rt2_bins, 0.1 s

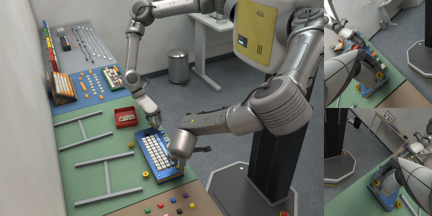R 509 -150 56, -1 0 -100, -33 94 0, 16, tips 16 34 135, 26 66 136, 7 67 135, -11 46 60. L 515 137 56, 1 0 -100, 18 98 0, 16, tips 16 -33 134, 27 -65 136, 7 -66 135, -11 -46 61. Base. Camera 826 829 854, -29 -77 -57, -92 39 -7

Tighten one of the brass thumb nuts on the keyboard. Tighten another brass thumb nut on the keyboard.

0 128 127 128 127 127 107 251 128 128 128 128 128 128 128 128 128 128 128 128 128 128 128 128 127 109 252 128 128 128 128 128 128 128 128 128 128 128 128 128 128 128
